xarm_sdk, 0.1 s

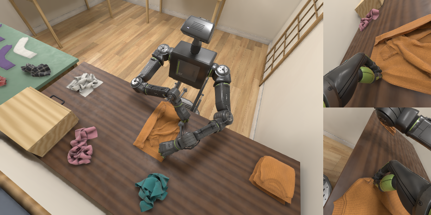R 375 122 19, -1 0 -100, 26 97 0, 0, tips 15 44 123, 22 51 126, 8 53 126, -13 47 122, -28 49 109. L 629 113 17, 0 -1 -100, -56 83 -1, 0, tips 16 -39 125, 21 -52 126, 5 -51 125, -12 -47 122, -27 -49 109. Base. Camera 899 189 886, -51 -23 -83, -48 88 5
right.set_servo_cartesian([375.0, 121.9, 18.9, -179.8, -0.3, 164.9])
right.set_gripper_position(0)
right.move_thumb(15.1, 44.0, 123.0)
right.move_index(22.3, 51.4, 125.9)
right.move_middle(8.1, 52.9, 125.7)
right.move_ring(-12.6, 46.8, 121.7)
right.move_little(-27.9, 48.9, 109.5)
left.set_servo_cartesian([629.3, 113.1, 16.6, -179.6, -0.1, -145.8])
left.set_gripper_position(0)
left.move_thumb(15.5, -38.9, 125.4)
left.move_index(21.2, -52.2, 126.2)
left.move_middle(4.8, -51.1, 125.2)
left.move_ring(-12.1, -46.6, 121.8)
left.move_little(-27.2, -49.3, 109.5)
base.move(0.0, 0.0, 0.0)

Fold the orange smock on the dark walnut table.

right.set_servo_cartesian([374.3, 121.3, 27.7, -179.7, -0.3, 164.9])
right.move_thumb(21.2, 80.1, 100.7)
right.move_index(18.5, 26.6, 112.9)
right.move_middle(4.7, 39.7, 118.1)
right.move_ring(-12.5, 47.4, 122.0)
right.move_little(-27.8, 49.6, 109.4)
left.set_servo_cartesian([630.1, 113.1, 24.1, -179.8, 0.2, -145.8])
left.move_thumb(21.3, -84.0, 98.6)
left.move_index(18.5, -25.0, 112.2)
left.move_middle(4.7, -38.6, 118.6)
left.move_little(-27.1, -49.3, 109.5)
base.move(-0.2, -0.1, 0.0)
